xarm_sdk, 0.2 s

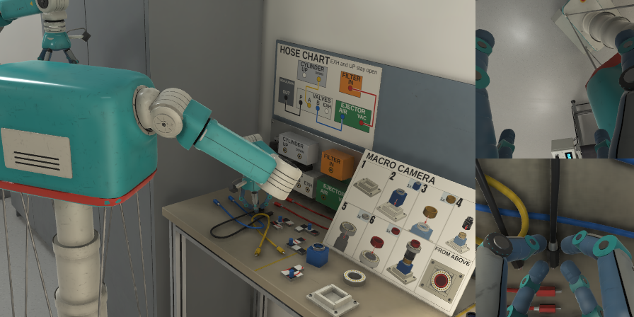R 394 -404 26, 15 -8 -99, 95 28 12, 23, tips 0 -19 122, 17 0 121, 0 17 121, -17 0 121. L 239 179 428, 0 0 -100, 0 -100 0, 126, tips 0 73 123, 73 0 123, 0 -73 123, -73 0 123. Camera -1182 -842 835, 89 28 -37, 32 -95 3
right.set_servo_cartesian([394.4, -404.2, 26.2, 172.9, 6.9, 105.5])
right.set_gripper_position(156)
right.move_thumb(0.0, -19.4, 121.9)
right.move_index(17.1, 0.0, 121.2)
right.move_middle(0.0, 17.2, 121.2)
right.move_ring(-17.2, 0.0, 121.2)
left.set_servo_cartesian([239.2, 178.5, 427.9, 179.7, -0.2, 0.1])
left.set_gripper_position(850)
left.move_thumb(0.0, 72.7, 123.1)
left.move_index(72.8, 0.0, 123.1)
left.move_middle(0.0, -72.8, 123.1)
left.move_ring(-72.8, 0.0, 123.1)

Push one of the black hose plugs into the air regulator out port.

right.set_servo_cartesian([395.0, -404.2, 13.9, 172.8, 7.0, 105.5])
right.set_gripper_position(208)
right.move_thumb(0.0, -22.5, 123.4)
right.move_index(22.2, 0.0, 123.0)
right.move_middle(0.0, 22.3, 123.0)
right.move_ring(-22.3, 0.0, 123.0)
left.set_servo_cartesian([239.2, 178.7, 427.9, 179.7, -0.2, 0.0])
